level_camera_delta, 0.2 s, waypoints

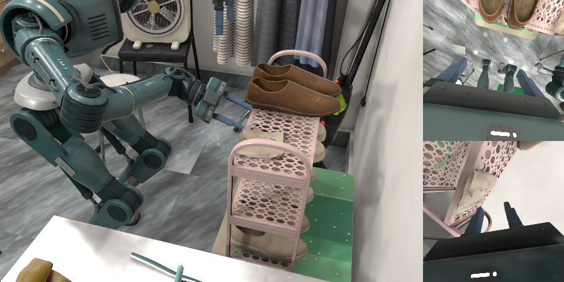R 83 608 920, 90 36 -24, 43 -66 62, 46. L 40 467 1208, 0 100 0, -28 0 -96, 110. Camera 1452, 0 60 80, 100 0 0

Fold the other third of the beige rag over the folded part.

R527506488612535459487 L500500499
